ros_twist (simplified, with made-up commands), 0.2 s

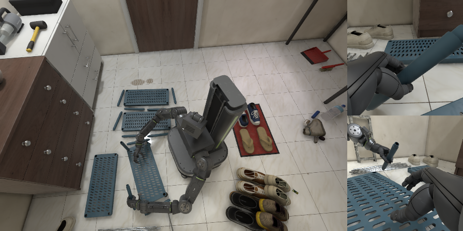R 501 -82 130, -10 71 -69, 88 39 28, 54, tips 12 6 105, 20 73 106, 6 73 105, -8 34 56, -18 33 50. L 653 170 131, 3 -61 -79, -100 -1 -3, 2, tips 12 -30 103, 21 -46 105, 7 -43 104, -8 -37 47, -18 -35 42. Base. Camera 320 368 1559, -16 -46 -87, -93 37 -3

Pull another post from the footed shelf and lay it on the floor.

right_twist: {linear: {x: -0.013, y: -0.234, z: 0.027}, angular: {x: 0.54, y: 0.34, z: -0.33}}
right_gripper: {position: 0.054}
right_thumb: {thumb_x: 0.000, thumb_y: 0.000, thumb_z: 0.000}
right_index: {index_x: 0.000, index_y: 0.000, index_z: 0.000}
right_middle: {middle_x: 0.000, middle_y: 0.000, middle_z: 0.000}
right_ring: {ring_x: 0.000, ring_y: 0.000, ring_z: 0.000}
right_little: {little_x: 0.000, little_y: 0.000, little_z: 0.000}
left_twist: {linear: {x: 0.039, y: -0.057, z: -0.109}, angular: {x: 0.71, y: -0.04, z: -0.01}}
left_gripper: {position: 0.000}
left_thumb: {thumb_x: 0.000, thumb_y: 0.000, thumb_z: 0.000}
left_index: {index_x: 0.000, index_y: 0.000, index_z: 0.000}
left_middle: {middle_x: 0.000, middle_y: 0.000, middle_z: 0.000}
left_ring: {ring_x: 0.000, ring_y: 0.000, ring_z: 0.000}
left_little: {little_x: 0.000, little_y: 0.000, little_z: 0.000}
cmd_vel: {linear: {x: 0.000, y: 0.000}, angular: {z: 0.00}}
